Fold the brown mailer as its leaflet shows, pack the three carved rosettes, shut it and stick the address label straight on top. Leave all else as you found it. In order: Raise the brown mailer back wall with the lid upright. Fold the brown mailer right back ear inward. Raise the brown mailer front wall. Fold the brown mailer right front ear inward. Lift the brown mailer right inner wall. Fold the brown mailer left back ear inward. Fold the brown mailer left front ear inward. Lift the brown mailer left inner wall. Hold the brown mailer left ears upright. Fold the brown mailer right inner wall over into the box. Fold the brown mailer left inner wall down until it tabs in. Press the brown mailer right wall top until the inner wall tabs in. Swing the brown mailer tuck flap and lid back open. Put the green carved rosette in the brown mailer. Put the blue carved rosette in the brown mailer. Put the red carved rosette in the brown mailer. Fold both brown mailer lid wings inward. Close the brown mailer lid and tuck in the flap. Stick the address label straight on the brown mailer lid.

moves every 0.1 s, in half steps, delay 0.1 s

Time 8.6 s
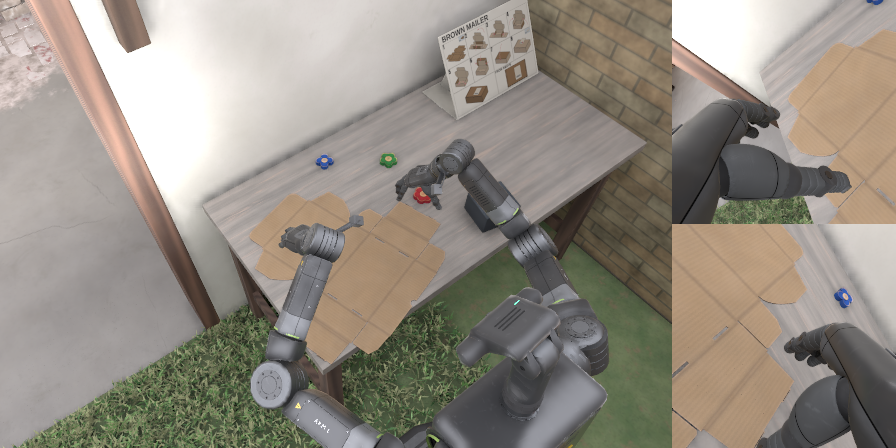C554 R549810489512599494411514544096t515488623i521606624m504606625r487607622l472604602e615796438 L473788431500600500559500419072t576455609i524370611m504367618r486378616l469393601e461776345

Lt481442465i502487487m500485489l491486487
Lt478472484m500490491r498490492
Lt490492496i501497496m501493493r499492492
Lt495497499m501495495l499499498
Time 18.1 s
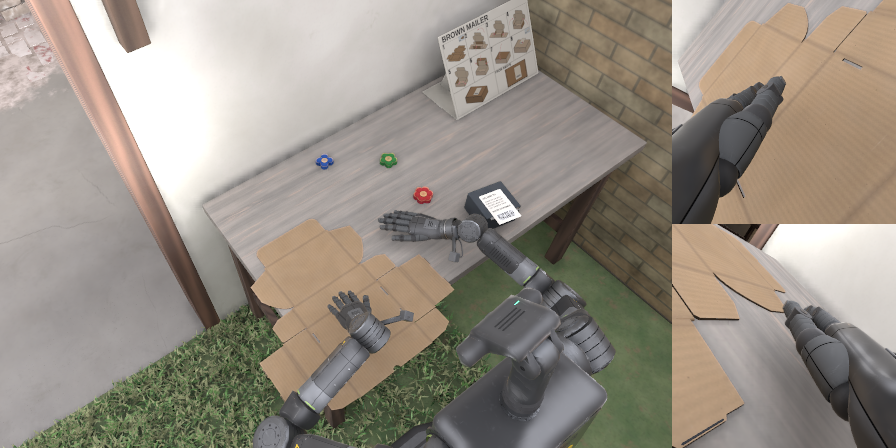C554 R542850480460591514415458530029t555604574i527643597m504653602r483644598l461622587e637828414 L507832403500600499535499406030t556396574i527356597m504347602r482355598l461379588e463809330

Rl500501498
L500498500
hold
hold
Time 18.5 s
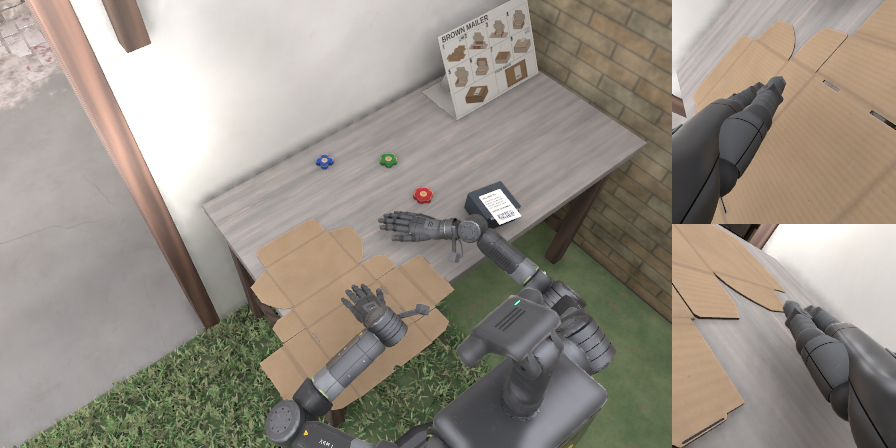C554 R542850480460591514415458530029t555604574i527643597m504653602r483644598l461620588e637828414 L512832406500600500535500406030t556396574i527356597m504347602r482355598l461379588e465809332

hold
hold
L499500498
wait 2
Lt503502501i499502502l500501500
Lt518519511i498510510m500506505r500502502
Lt521547530i496522519m500521516r502510510l501501501
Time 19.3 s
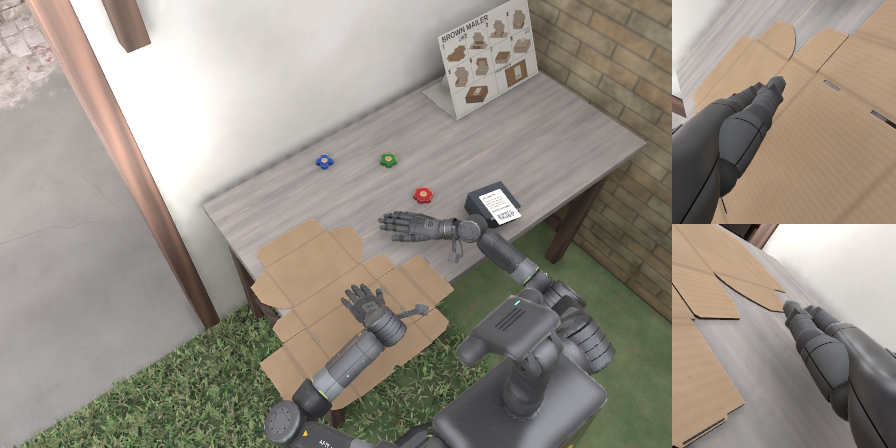C554 R542851480460591514415458530029t555604574i527643597m504653602r483644598l461621588e637828414 L512832406500600500535500406030t556397574i527357598m504347602r482355598l461380588e465809332

Lt500574543i496529521m500532518r503518515l505504504
Lt457589539i496527516m500530514r504528518l508509508
Lt445570521m500522508r503520512l508511509
Lt456541503m500515503r502515507l505508506
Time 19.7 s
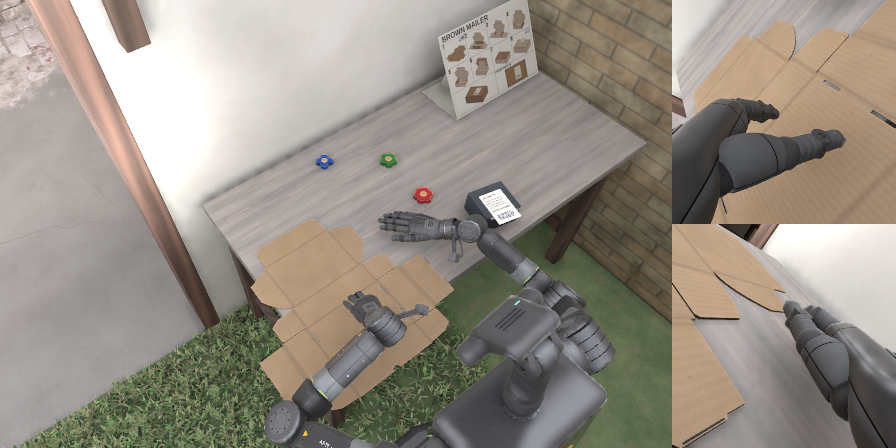C554 R542851480460591514415458530029t555604574i527643597m504653602r483644598l461621588e637828414 L512832406500600500535500406083t549484625i521390622m504382623r486380617l468389598e465809332

Rl499502497 Lt479518497m500509502r501510504l503505503
hold
Lt496503499r500504501
R500504500500498500500 L514510502
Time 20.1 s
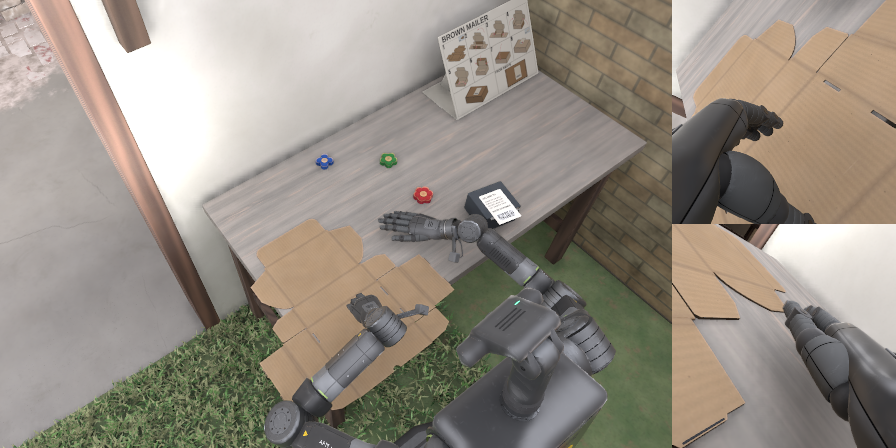C554 R542851480460591514415458530029t555604574i527643597m504653602r483644598l461621588e637828414 L512832406500600500535500406096t517512623i521394624m504393626r488392622l472396602e465809332

R498514501 L544534510500498500500e529516526
R498518501500496500500 L559552514500496500500e539526531
R499512498 L541552510
L513538501504500502500
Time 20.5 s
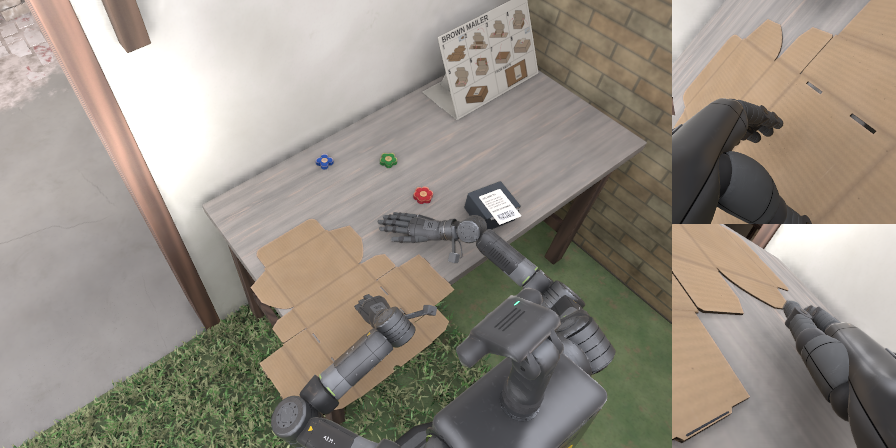C554 R542853481460591513414458529029t555604574i527643597m504653602r483644598l460620588e636828414 L520839408500600500537500407096t516512623i521394624m504393626r487393622l472396602e470813336

L499522496513500505500
R499498498 L498510494520500508500
L501506494523500508500
L501506494523500508500
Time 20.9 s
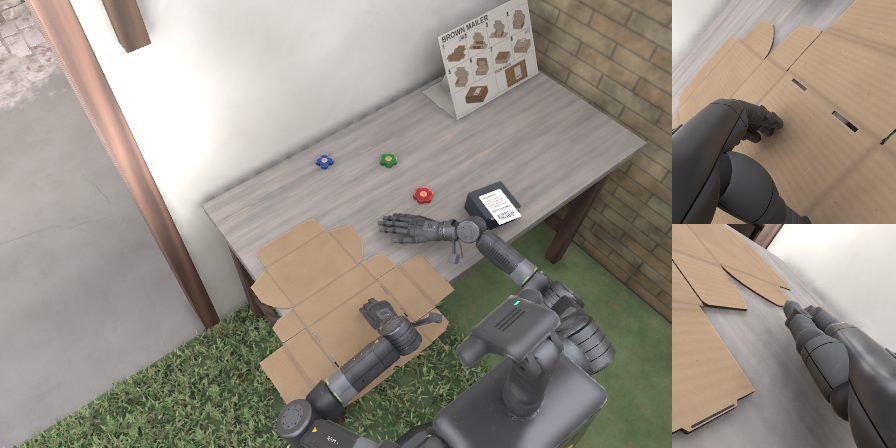C554 R542853481460591513414458529029t555604574i527643597m504653602r483644598l460620588e636828414 L520843408496599509536510407096t516513623i521394624m504393626r487393622l472396602e470816332

L499508496524500510500t499498501
L499510496524500510500
L498512494524500510500
R483500497500494500500 L498512497520500508500t500496501
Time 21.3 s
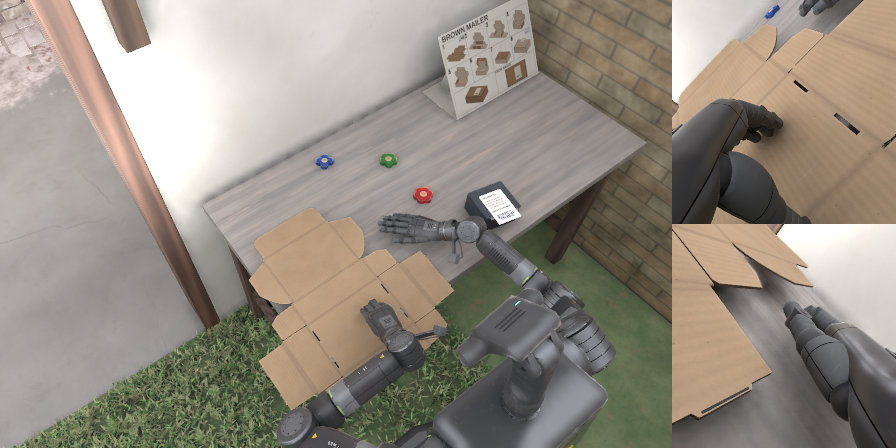C554 R542853480460591513414458528029t555604574i527643597m504653602r483644598l460621588e636828414 L521843408490596525535527410096t515515622i521394624m504394625r487393622l472396602e470819328

R451500493500480500500 Lt500495502
R424502490500468500500 L496510501
R410502488500464500500 Lt501494502
R414502486500464500500
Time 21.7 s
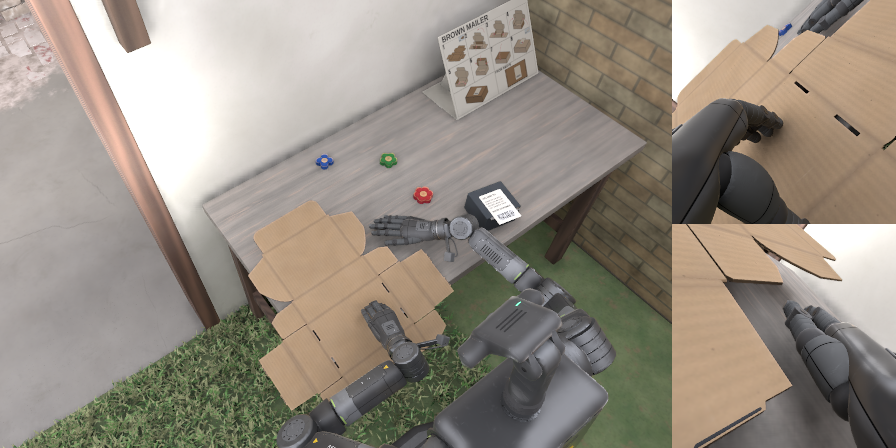C554 R532854479458591507411458515029t555604574i527643597m504653602r483644598l460621588e623827419 L521844407488594532534534413096t514515622i521394624m504394625r487393622l472396602e470820327

R416498482500464500500 Lt501493502m500500499
R422498477500462500500
R425500470500462500500 Lt501493502m499501500
R431500468500462500500 Lt501493502
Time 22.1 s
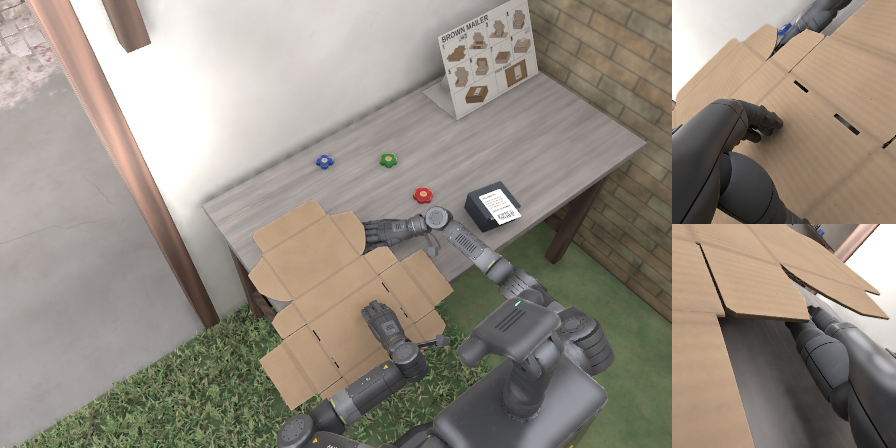C554 R515854474458591496410458492029t555604574i527643597m504653602r483644598l460621588e605820424 L521844407488594532534534412096t515514622i521394624m504393624r487393622l472396602e470820327

R434500466500464500500 Lt501492502
R445498468500470500500 L494510502497500500500
R467498477502480499500 L494510502490500497500m500503501e497490507
R487498489502490499500 L495510503484498494500t501492502m500504502
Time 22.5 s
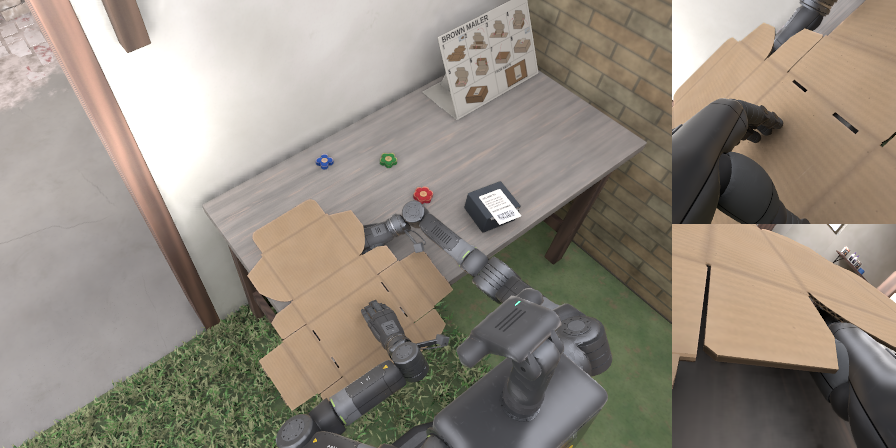C554 R504854467460591487414457472029t555604574i527643597m504653602r483644598l460621588e590812425 L521844407488594531534533412096t515513622i521394624m504391624r487393622l472396602e470820327

R497498495500494500500 L496510505480498492500
R498498494500494500500 L495512503480500492500t500492502
R495494493500494500500 L495512503479500491500t501492502m501506502
R495496493500494500500 L497514502477500492500t501492502
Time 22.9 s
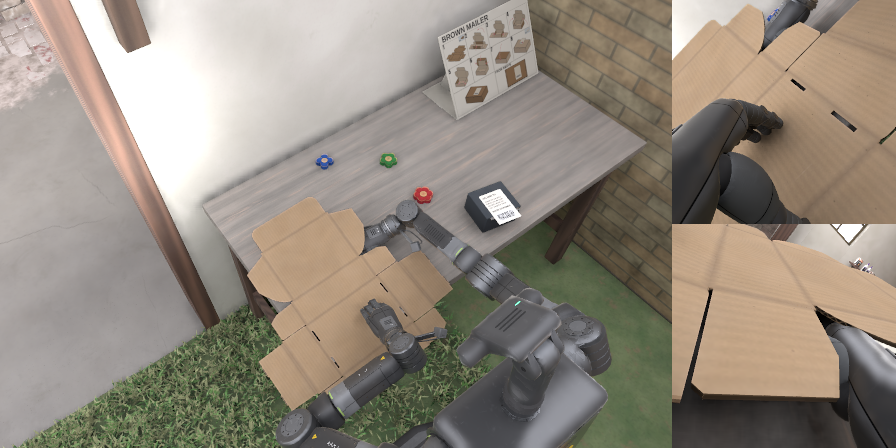C554 R503854466461591485416458467029t555604574i527643597m504653602r483644598l460621588e588810426 L520844408492598521536522409096t516511623i521394624m503391624r487393622l472396602e470817330

R494496492500494500500t499500500 L498516501476500490500t500493502m501507503
R495496493502494499500 L498516501476500490500t500495501m502508503
R494494492503494500500 L500516500474500491500t499497500m502509503
R495488489503492500500t501500500 L500518500477500492500t499498499m503510503
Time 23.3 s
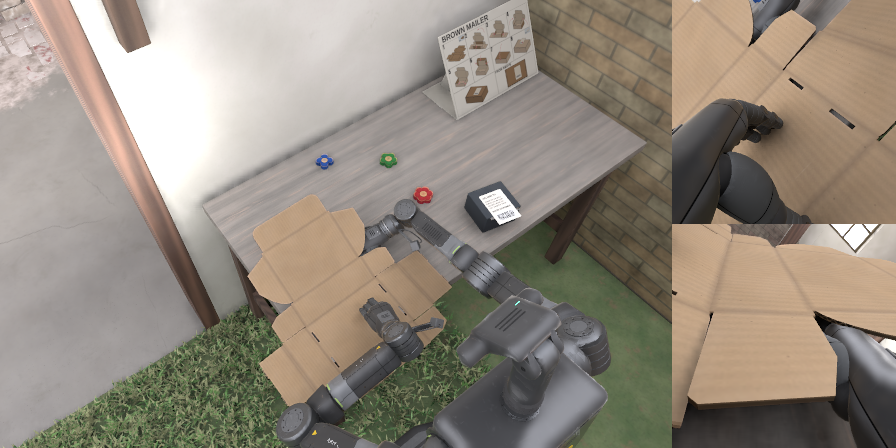C554 R502854465461590482417457464029t554604574i527643597m504653602r483644598l460621588e585808426 L520843408496600509537510408096t516509623i521394624m502390624r487393622l472396602e470816333

R498472477502486499500t502500500 L500518497483502493500t499498500m503511503
R502460469502482499500 Lm503512503
R510460463502484499500t501500500
R521468460500488500500t503500499 Lm502511503
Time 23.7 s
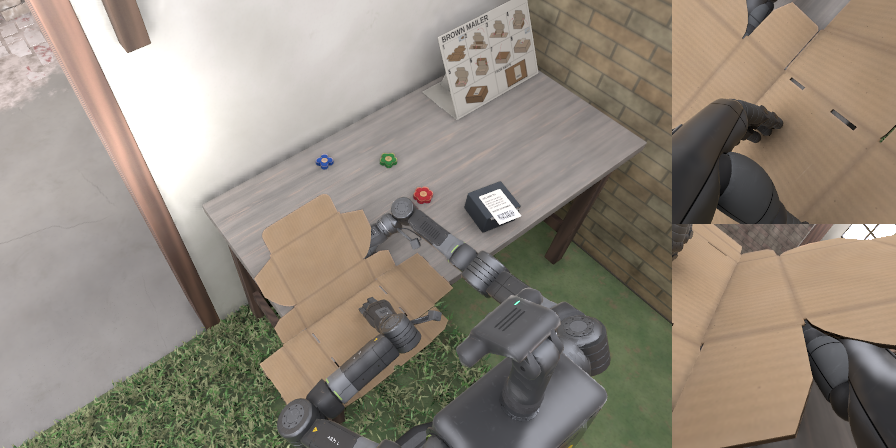C554 R502849460463591479421457456029t553604576i527643597m504653602r483644598l460621587e587809426 L520843408498600504537504407096t516512622i521394624m504392625r487393622l472396602e471815334

R529476457t505499498 Lt499496501
R532486455t504500497 Lm502510503
R533494454t506499497 L501518494
R533504454e558538485 Lm501509502
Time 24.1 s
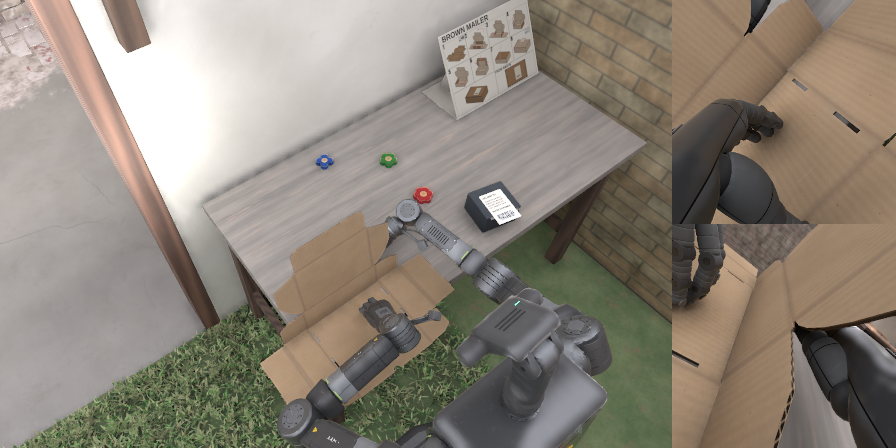C554 R507845452464591478423458453028t552605575i527643597m504653602r483644598l460621587e598818424 L520843408498600504537504407096t515511622i521394624m505394626r487393622l472396602e471815334

R532512455e556536485
Rt506499499
R493498510 Lm500508502
R469488546500500500500t507498499 Lm500507502
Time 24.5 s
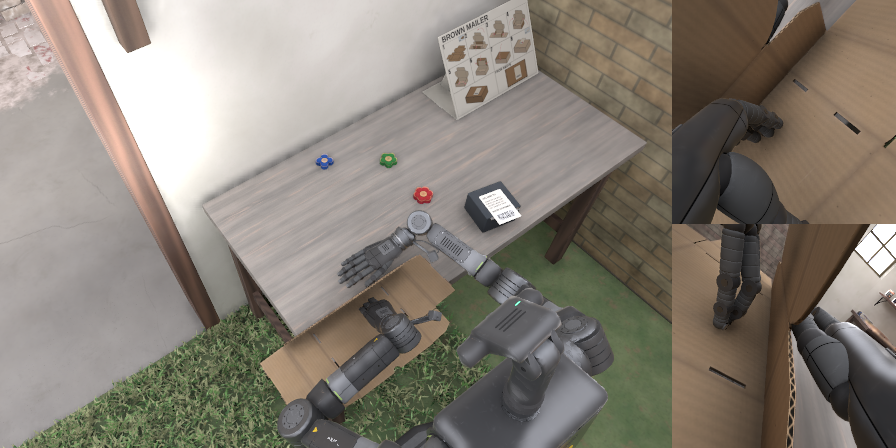C554 R512847445464591478423457453028t554605573i527643597m504653602r483644598l460622587e604822422 L520843408498600504537504407096t515511622i521394624m505395626r487393622l472396602e471816335

R460494565t506498500l500501499
R466508569502504499500l500500499
R478522570503508500500
R500532569503516500500t502499501l500501498 Lm500506502
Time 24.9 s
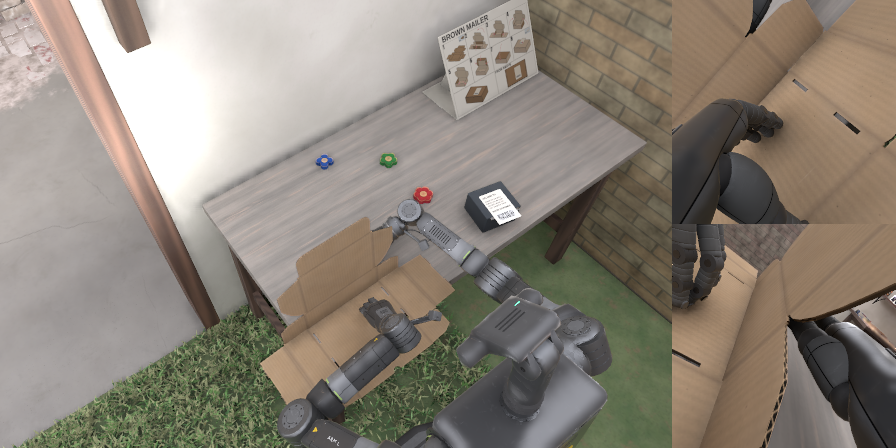C554 R506846455464591478422458454030t558603573i527643597m504653602r483644598l460622587e593813426 L520843408498600504536504407096t515511623i521394624m505395626r487393622l472396602e471816335

R530540570500526500500
R556538565502536499500t499500501l500501499
R577530556502540499500t496501501
R586518542502538499500 Lm500506501
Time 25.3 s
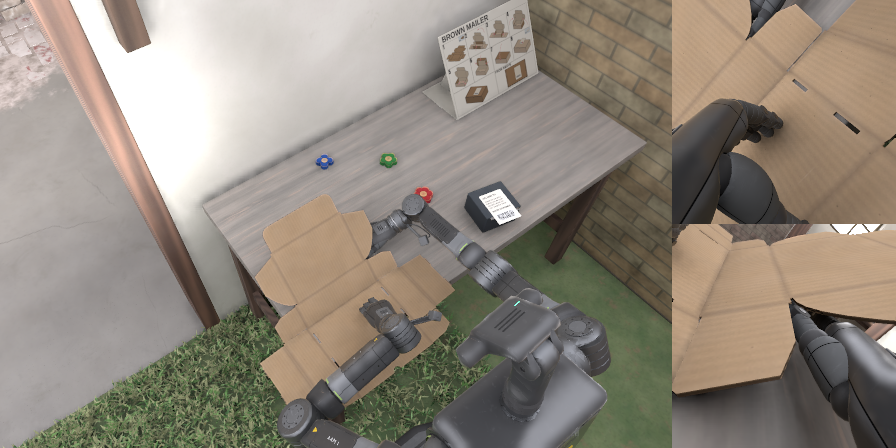C554 R512853470461591486414458470031t560603574i527643597m504653602r483644598l460623585e598814427 L520843408499600504536504407096t515511623i521394624m504395626r487393622l472396602e471816335

R595506533500538497500t497501500 Lm500505501
R597500526500536497500e618538480
R598498524502536496500e614526477 Lt501497501
R582500518500530497500
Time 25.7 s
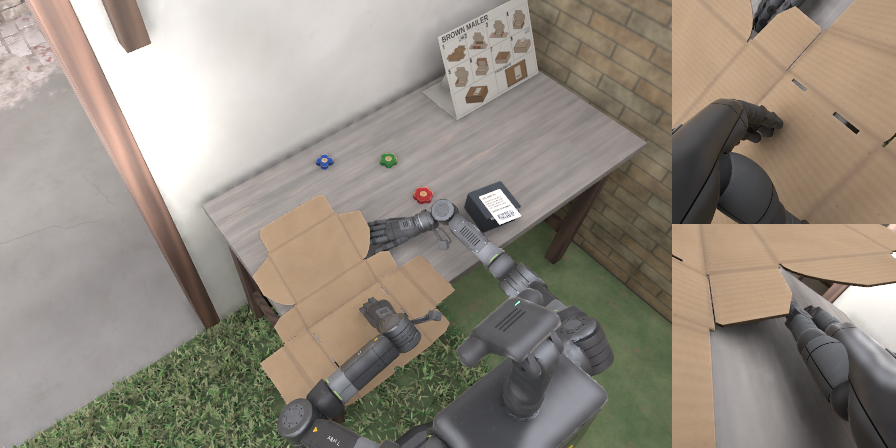C554 R531855478460592497409460493030t556604574i527643597m504653602r483644598l460623585e621823423 L521843408499600503536504407096t515511623i521394624m504394625r487393622l472396602e471816335

R544498510
R512500503 Lm500505502
R498500501500500500500
hold
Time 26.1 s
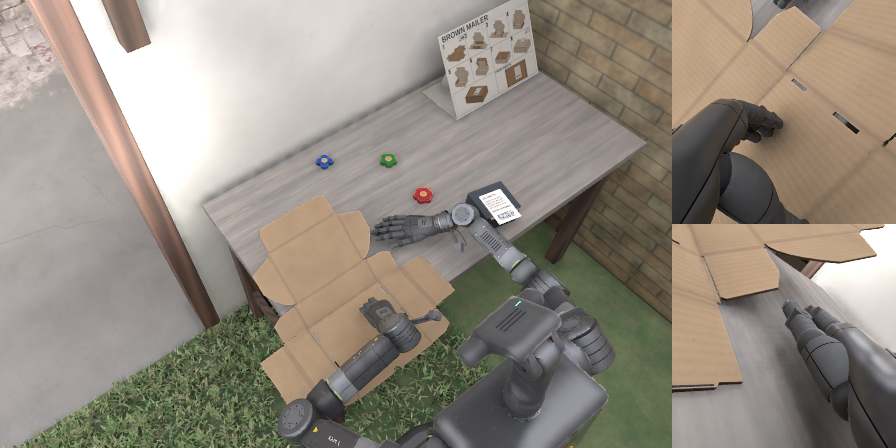C554 R539855480460592501408460502030t556604574i527643597m504653602r483644598l460623585e626824421 L521843408499600503536503407096t515511623i521394624m504394625r487393622l472396602e471816335

hold
Lm500504502
hold
Lt501498500
hold
R502500499 Lt502497500
R522500479500500497500 Lt502497501
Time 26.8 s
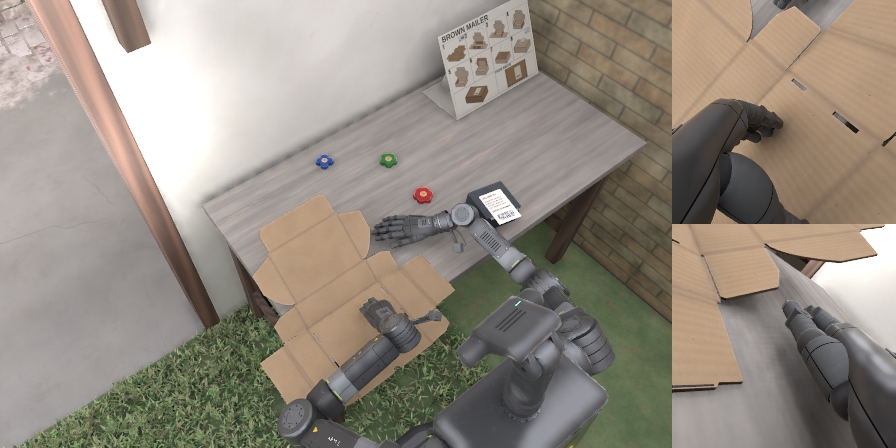C554 R539855480461592501408461502030t556604574i527643597m504653602r483644598l460623585e627824421 L521843408499600503536504407096t515510623i521394624m504394625r487393622l472396602e471816335

R547502459501498494500
R552506446499492496500 Lm499504502
R535508446499488498500
R489510461498482501500
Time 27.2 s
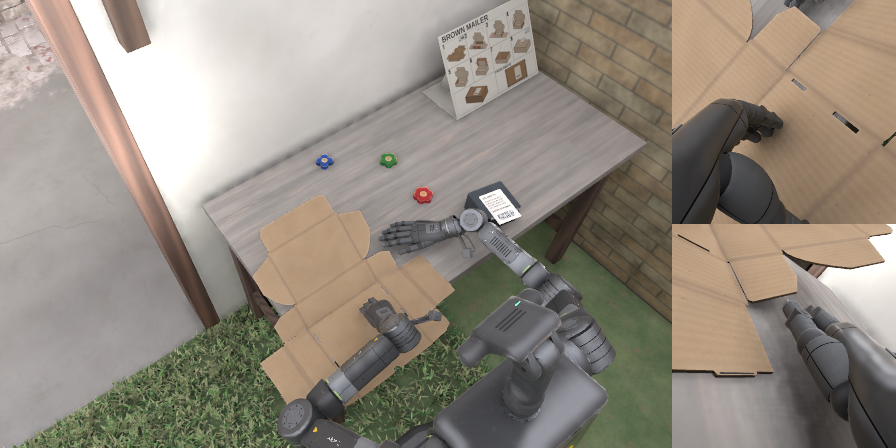C554 R547855472463593500407463499030t556604574i527643597m504653602r483644598l460623585e637826416 L521843408499600503536504407096t515510623i521394624m504394625r487393622l472396602e471815334

R448508476500478503500
R452482480500486503500 Lm500504502
R489450474498498501500
R520436463500506497500i500501499
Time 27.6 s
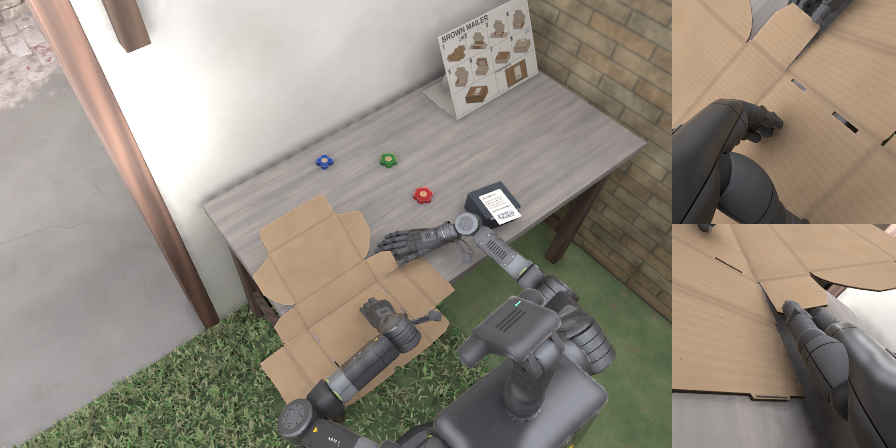C554 R541854466462592496408461490029t556604574i527643598m504653602r483644598l460623585e634826418 L520843408499600503536504407096t516509623i521394624m503394625r487393622l472396602e471815335

R528440453501508492500
R524454441501510484500
R521458433500510483500
R508462428500508483500 Lm501505501
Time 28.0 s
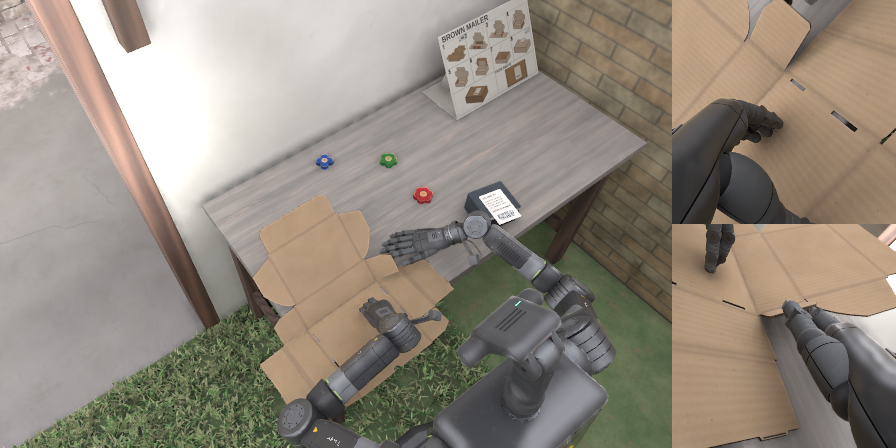C554 R546843456468595499405468495030t556604574i525643597m504653602r483644598l460623585e645822416 L520843408499600503536504407096t516509623i521394624m503393626r487393622l472396602e471815335

R493464429498504484500i502501499
R471472432499502488500 Lm502505501
R454484442
R436502455i502501498
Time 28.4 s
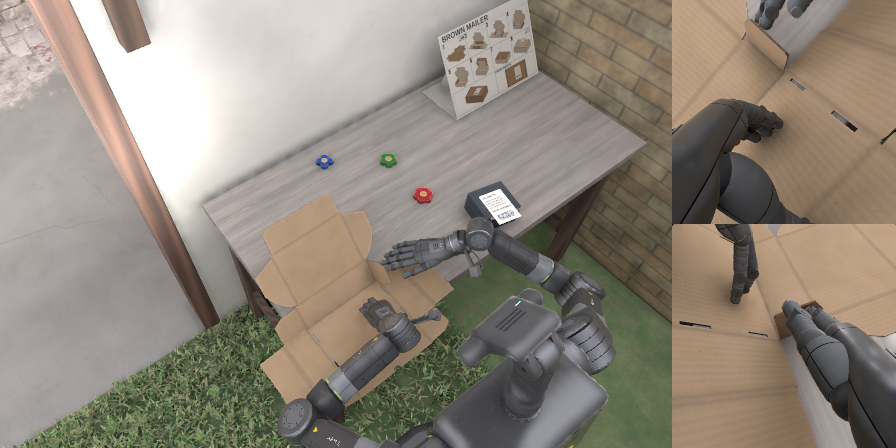C554 R546837444477597500403477499030t556604574i526644597m504653602r483644598l460623585e646821417 L520843408499600503537503407096t516509623i521394624m503393625r487393622l472396602e471815335

R429516470500498500500
R429534487i500499500m501501499
R440540501i499499501m501501498 L499514496m502506502
R482518506m501500499 L497486495493502497500e492484506
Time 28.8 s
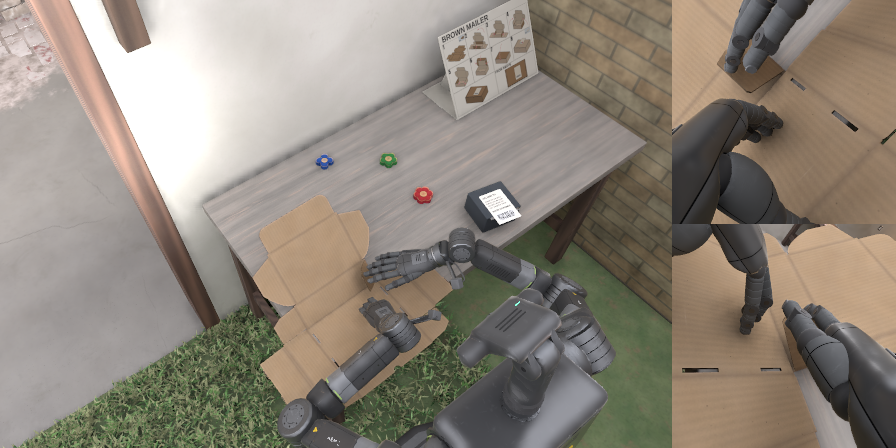C554 R531841438478597500403478498030t556604574i528644596m504654601r483644598l460623585e633826418 L520843408499600503537503407096t516509623i521394624m504393625r487393622l472396602e471815335

R533482506 L492452496493508497500
R571458503m501500500 L479442498496518498500t499501500m500504501
R580456502500502500500m501499501 L467458494499528498500t499504500m499497499
R580468505500504497500m500499501 L457480494499534498500m499496499
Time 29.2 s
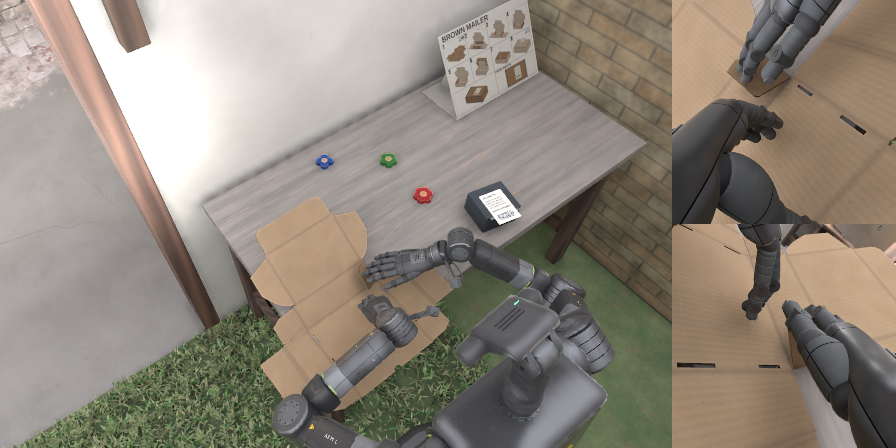C554 R538838439477597500403477498030t556604574i527643596m505654601r483644598l460623585e642822418 L518836408500600500529500404096t516509623i521394624m505398627r487393622l472396602e466810334

R580478509499504496500 L454486494500538500500m499496499
R583486512498506494500 L453488496500538500500
R581488514498506494500 L455490495500536500500t499501500
R556494509 L455490495500536500500
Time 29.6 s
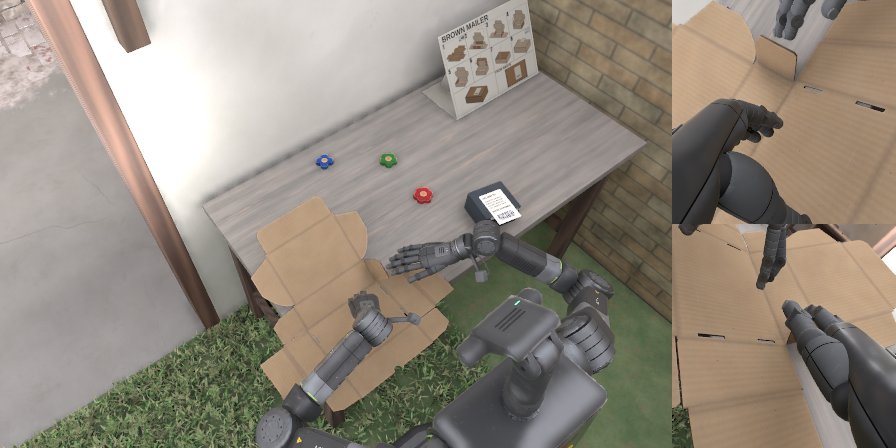C554 R554833441480598500402480502030t556604574i527643596m505653602r483644598l460623585e657815415 L509833407500600500504500400096t516512623i521394624m504394626r487393622l472396602e458805324

R522498504500502497500 L458490496500534500500
R503500500 L469492498502524499500
hold
hold
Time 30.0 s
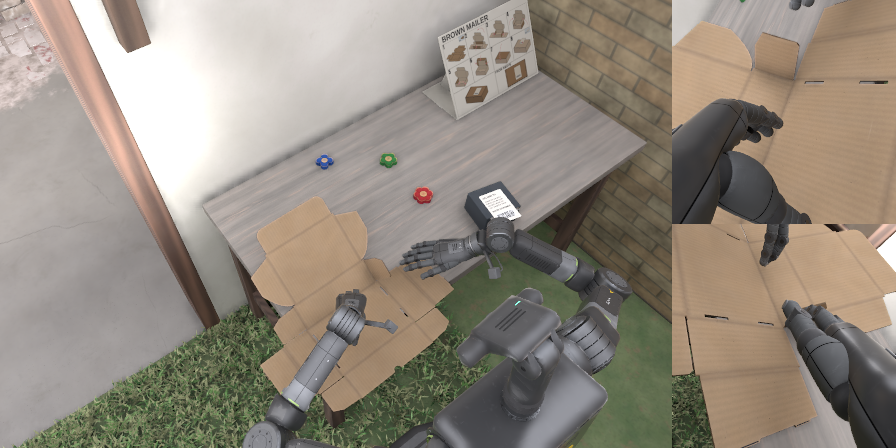C554 R559833442481598501402481503030t556604574i527643596m505653602r483644598l460623585e660813415 L502831406500600501484501401096t515513623i521394624m504394626r487393622l472396602e454802319

hold
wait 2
R500502500
hold
hold
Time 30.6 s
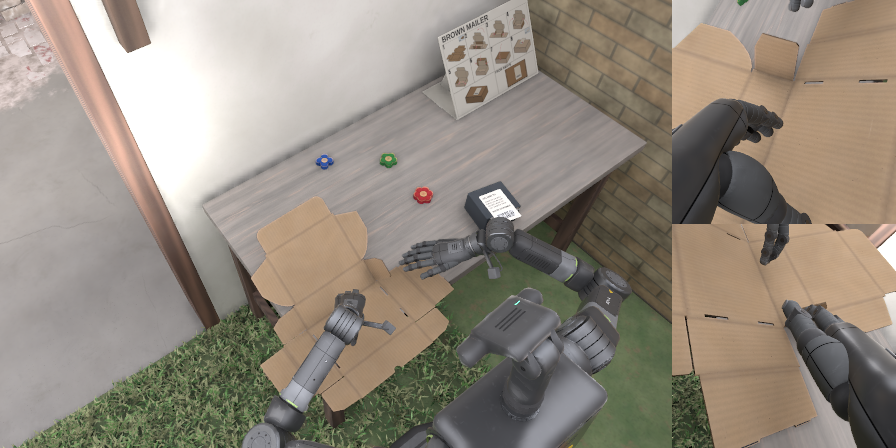C554 R559833442481598501402481503030t556604574i527643596m505653602r483644598l460623585e660813415 L502831406500600501484501401096t515513623i521394624m504394626r487393622l472396602e455802319

hold
B497502496
B487508483
B474515466
